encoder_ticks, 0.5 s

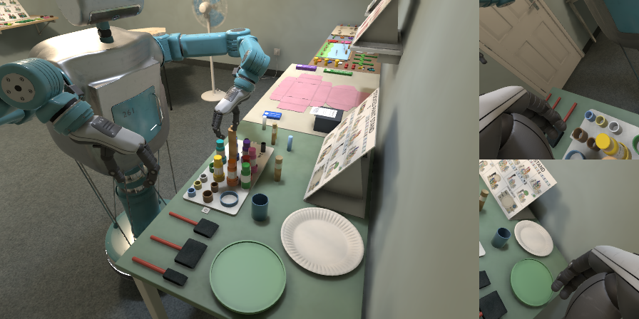R joints 135 77 -101 114 96 -71 16, 485 -333 1074, 0 -1 -100, 92 38 0, 41, tips 15 19 124, 21 75 126, 4 75 125. L joints 106 29 -90 88 124 -69 -56, 483 43 975, 0 0 -100, 34 94 0, 44, tips 15 -18 124, 21 -76 126, 4 -76 125. Torso joints 237. Base. Camera 854 -592 1419, -37 71 -61, 89 45 -1
3579,2924,894,3341,3138,1239,2227,41,15,19,124,21,75,126,4,75,125,3249,2374,1022,3046,3458,1257,1414,44,15,-18,124,21,-76,126,4,-76,125,237,0,0,2048

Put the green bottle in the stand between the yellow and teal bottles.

3580,2924,895,3340,3140,1239,2226,41,15,19,124,21,75,126,4,74,125,3182,2184,1021,2653,3481,1093,1092,44,15,-17,124,21,-77,126,4,-76,125,236,0,0,2048
